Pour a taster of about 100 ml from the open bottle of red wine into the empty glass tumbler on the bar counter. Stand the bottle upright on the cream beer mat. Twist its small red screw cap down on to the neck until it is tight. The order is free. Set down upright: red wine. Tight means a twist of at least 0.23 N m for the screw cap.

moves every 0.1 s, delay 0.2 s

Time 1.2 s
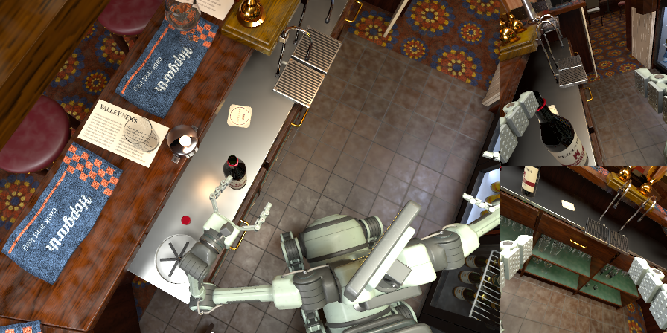C576 R655743304417530548541473587116e721807287 L499737291555523581582503444116e461804214

hold
L498506500500499500500
L495516501500497500500
L492526501500495499500
L490534501500493499500
L487540501500492500500
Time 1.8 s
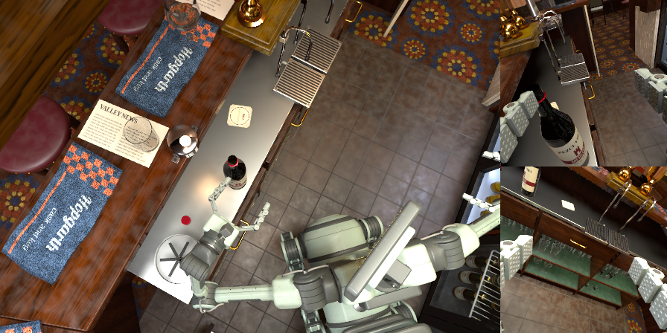C576 R655743304417530548541473587116e721807287 L497744291551522583585502447116e464812216

L498501500500500500500
hold
hold
hold
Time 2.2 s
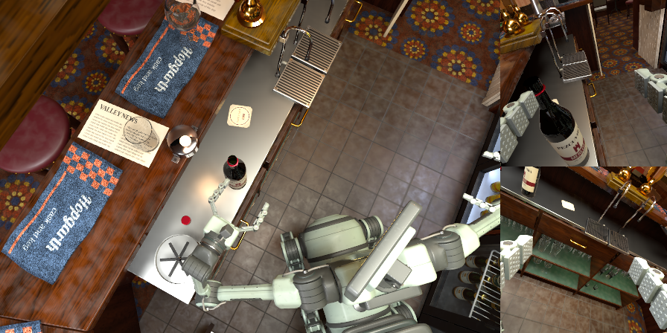C576 R655743304417530548541473587116e721807287 L497744291551522583585503447116e464813216

hold
R498498500 L499499501
R498491500e500491500 L499492501e499490499
R499483500e500483500 L499484500e499481499
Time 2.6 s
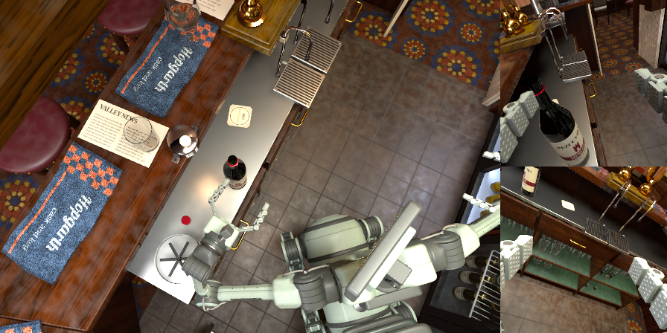C576 R655742304417530548541473587116e721807287 L497744291551522583585502447116e464813216

R501479500e500479500 L500479499e500479500
R501481500e499481500 L500481500e500480501
R499486500e498487500 L500486500e501485501
L500495500
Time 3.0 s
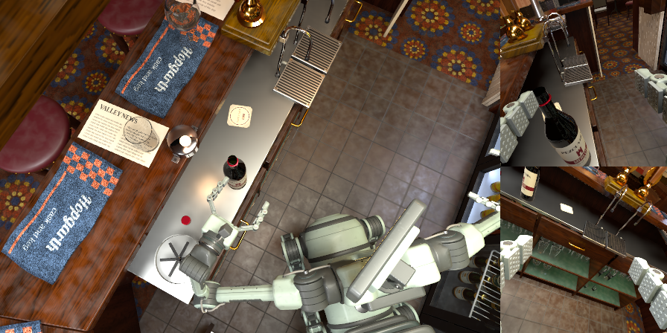C576 R655734304417530548541473587116e721798287 L497736291551522583585502447116e464804215

hold
hold
hold
hold
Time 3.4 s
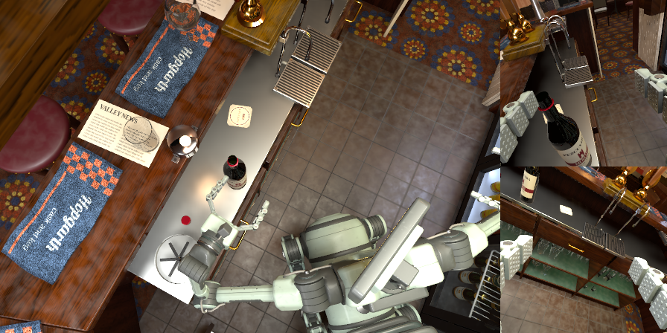C576 R655733304417530548541473587116e721797287 L497735291551522583585502447116e464803216

hold
Le500497490
Le500494481
Le500493480
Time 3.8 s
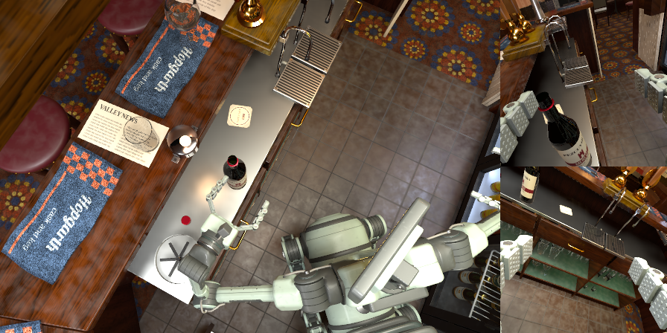C576 R655733304417530548541473587116e721797287 L497735291551522583585502447116e464803216

Le500492482
Le500492483
hold
hold
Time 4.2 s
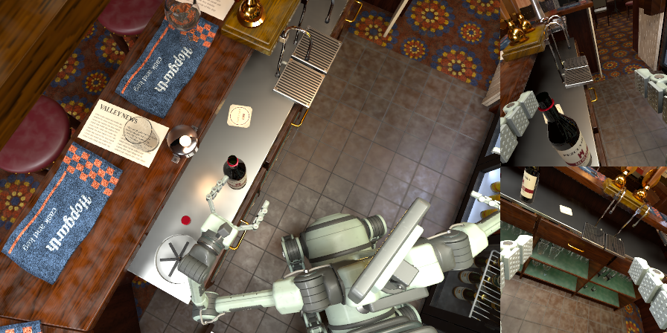C576 R655733304417530548541473587116e721797287 L497735291551522583585502447116e464799205

hold
L500500500
hold
hold
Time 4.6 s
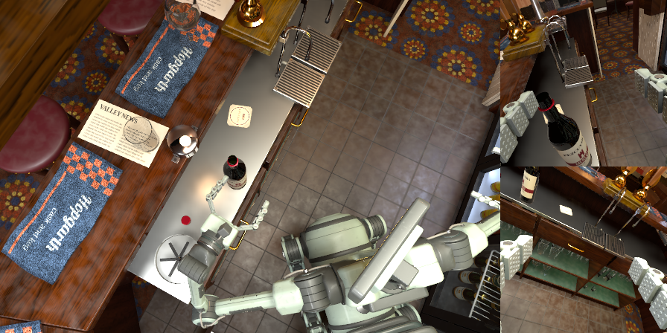C576 R655732304417530548541473587116e721797287 L497735291551522583585502447116e464799205

L499510496500498500500
L498521493500496500500e513525496
R500500500 L496531494500494500500
L494538495499493500500
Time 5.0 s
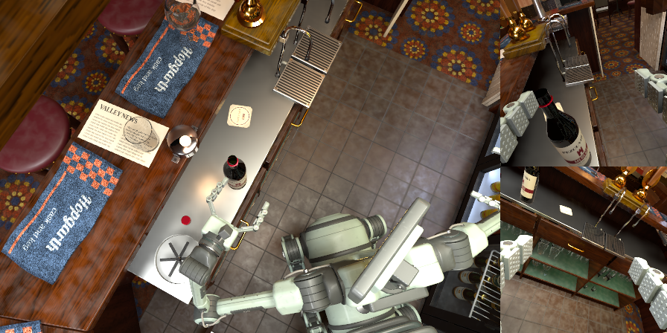C576 R655732304417530548541473587116e721797287 L496739289548522585587502450116e467804204

L491543498499492499500
L490547501500491499500
L489548505500491500500
L488547507499491500500
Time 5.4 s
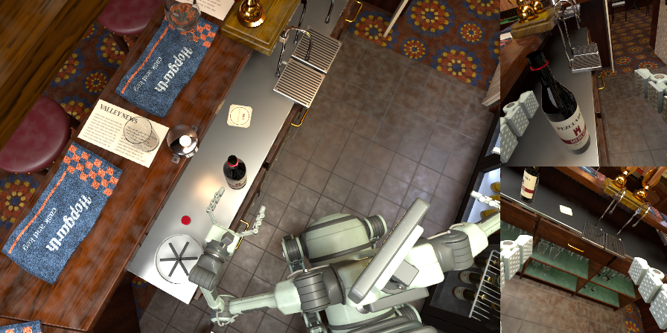C576 R655733304417530548541473587116e721797287 L493758288537521590592501462116e481824202

L487546508499491500500
L487545508499492500500
L488542508499492500500
L489538508499493499500
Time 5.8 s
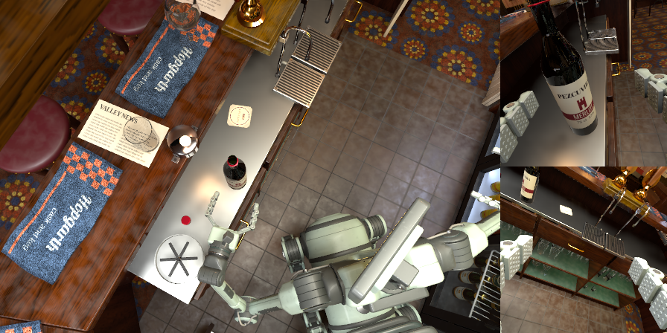C576 R655733304417530548541473587116e721797287 L488776291526521594596501473116e496836200

L492532508499494500500
L494527509499495500500
L497520509
L499514508500499500500
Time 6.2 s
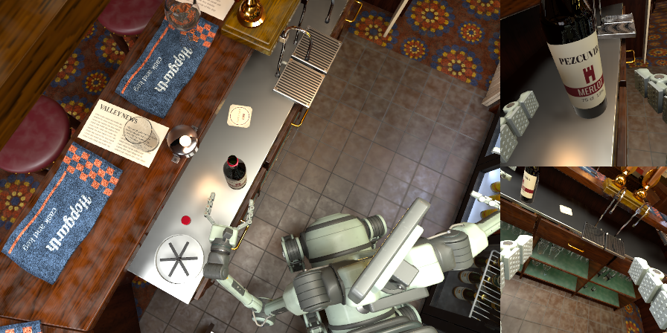C576 R655733304417530548541473587116e721797287 L484792295517521596598501483116e512843198

L500508505
hold
hold
hold
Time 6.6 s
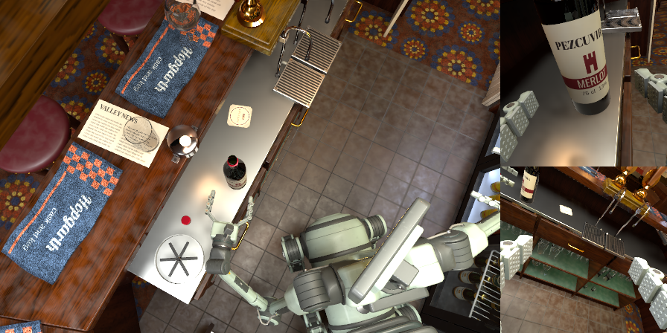C576 R655733304417530548541473587116e721797287 L483798298515521597599500484116e518845198

L501501508
L502503516
L503505522
L504506525
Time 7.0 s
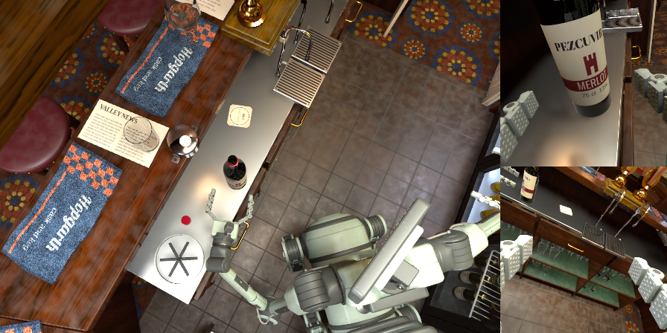C576 R655733304417530548541473587116e721797287 L484798302515521597599500484116e517846200

L504505525
L504504522500500500491
L503504518
L502503513
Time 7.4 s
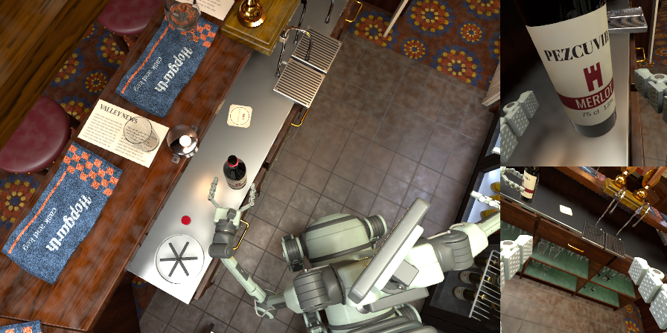C576 R655733304417530548541473587116e721797287 L486800312516521596599500484116e515846205

L501501507
hold
hold
L500501500500500500460
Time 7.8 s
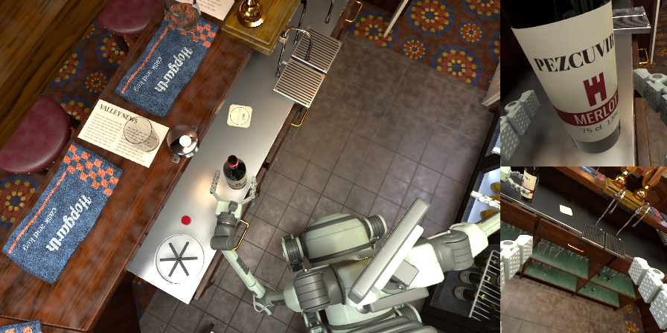C576 R655733304417530548541473587116e721797287 L486801316516521597599500484110e514847207

L500501500500500500460
L500500500500500500460
L500500500500500500460
L500500500500500500460
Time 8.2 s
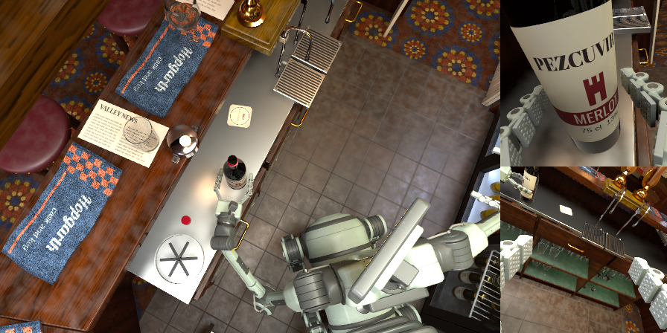C576 R655733304417530548541473587116e721797287 L486801316516521597599500484085e514847207

L500500500500500500490
L500500500500500500490
L500500500500500500490
hold
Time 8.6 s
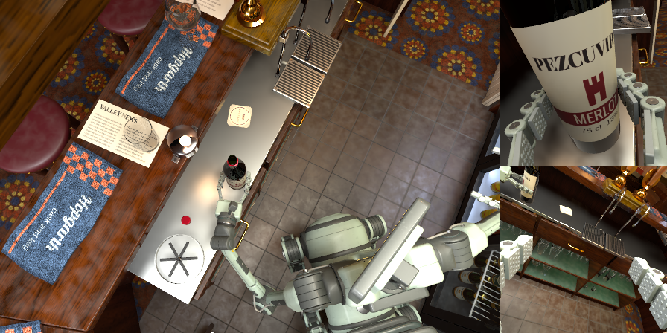C576 R655733304417530548541473587116e721797287 L486801316516521597599500484071e514847207

hold
hold
hold
hold
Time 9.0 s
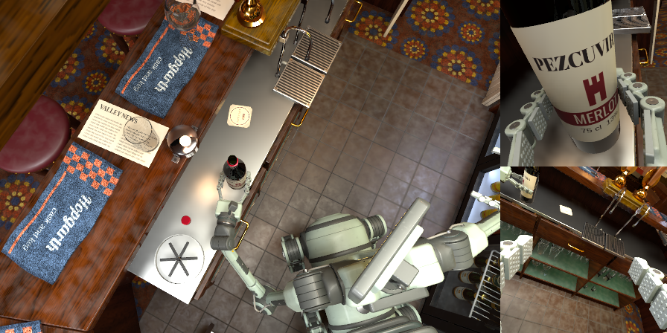C576 R655733304417530548541473587116e721797287 L486801316516521597599500484071e514847207

L500489498
L499478495499499501500
L497468487499498504500
L495464478498497506500
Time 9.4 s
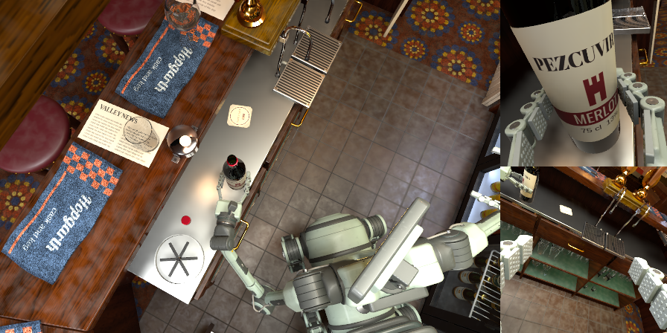C576 R654733304417530548541473587116e721797287 L486799315515522596599500484071e513846207

L492461473496496508500
L489458471495495510500
L486455473495495511500
L485453476495495511500
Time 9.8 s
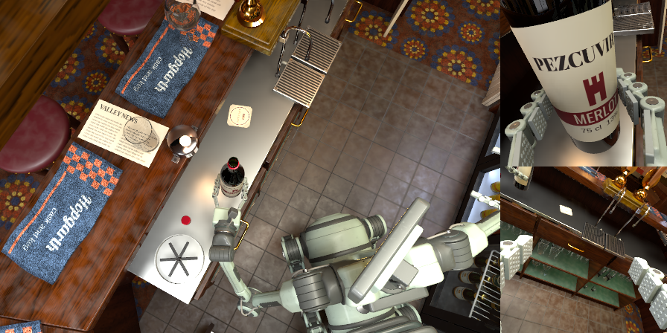C576 R655732304417530548541473587116e721797287 L482781304506530595599511490071e495836206

L487453476494494512500
L490453476494493513500
L489455477494493514500
L485459479493493515500
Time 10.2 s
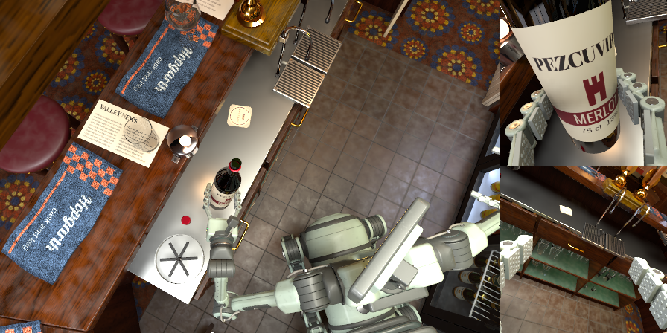C576 R654732304417530548541473587116e721797287 L477762293491540591596529497071e474816205

L475462483493492515500
L466465488493492515500
L458469491493492515500
L454474494493492514500
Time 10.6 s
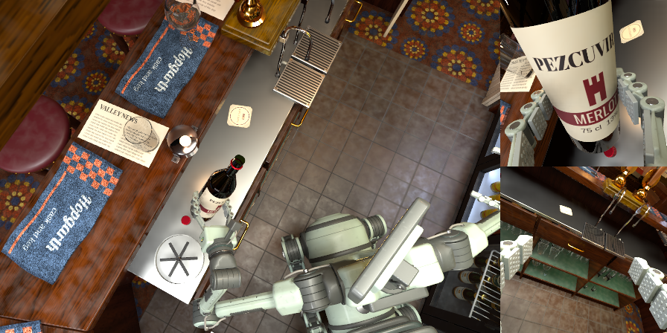C576 R655733304417530548541473587116e721797287 L468748286474546585588547502071e465799203

L451479496493493514500
L448484499493493514500
L447488501494493513500
L447491502494493512500
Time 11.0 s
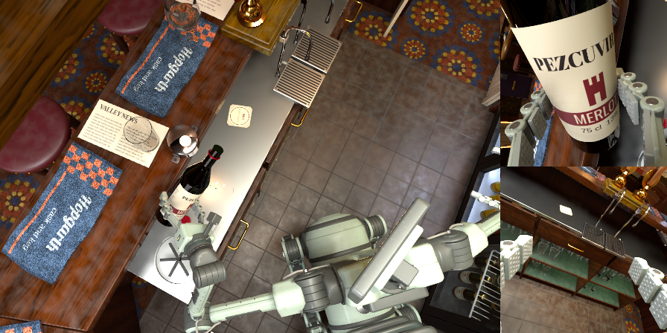C576 R655733304417530548541473587116e721797287 L447738284455548576576565504071e461785202

L447495503495494512500
L447497504495494512500
L447499505495494511500
L448499505495494510500
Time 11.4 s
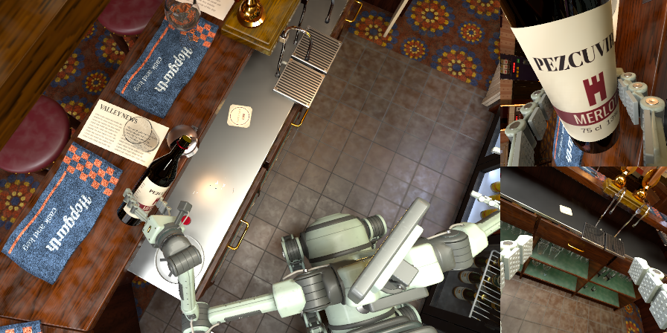C576 R654732304417530548541473587116e721797287 L421736287438545565560580503071e460780201

L452499505496495510500
L456499505496496509500
L462500505497496508500
L467500504497497507500
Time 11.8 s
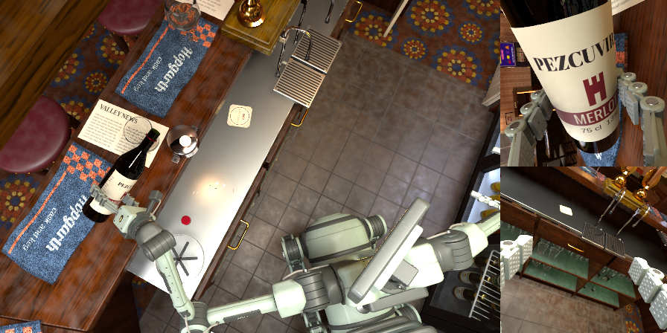C576 R654732304417530548541473587116e721797287 L399737289428540556549587500071e459776201

L473499503498498506500
L478498503499498505500
L484498502499498504500
L488498501499499503500
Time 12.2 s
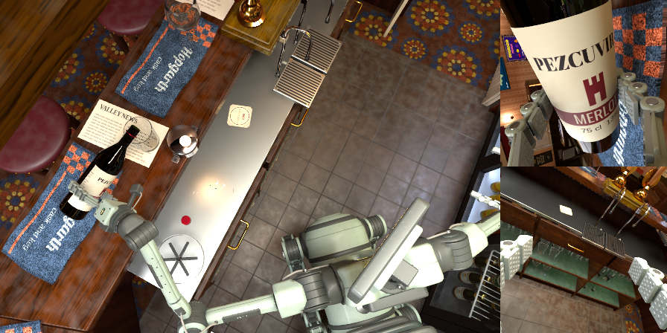C576 R654732304417530548541473587116e721797287 L387738291423536552541591498071e459773201

hold
hold
hold
L501497500
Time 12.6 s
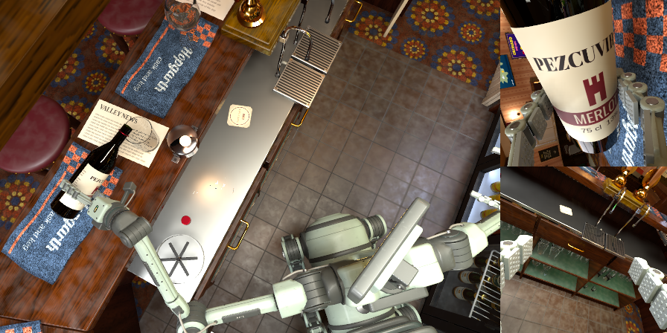C576 R654732304417530548541473587116e721797287 L382738292421535550539592497071e458771202

L501497500
R501500500 L503496500500500501500
L505494499499500502500
L504493499498500503500
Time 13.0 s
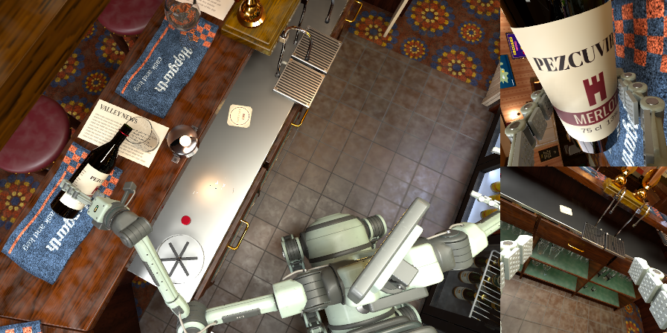C576 R654732304418530548541473587116e721797287 L382738292421535550538592497071e458771202

L501492499497500503500
L500492499496500503500
L500492498496500503500
L501492498497500503500
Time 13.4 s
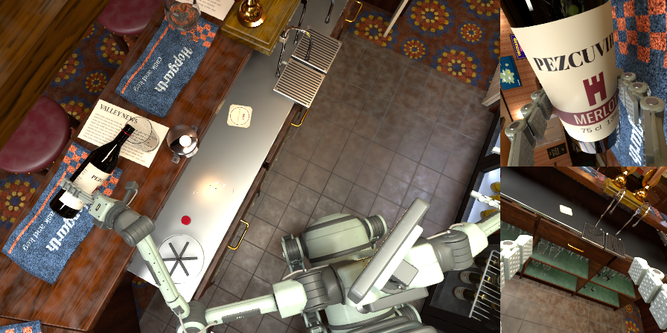C576 R654732304417530548541473587116e721797287 L383736292419533549534594492071e458770202

L501492499498500503500
L501493500498500502500
L501494500498500501500
L501495499499500501500
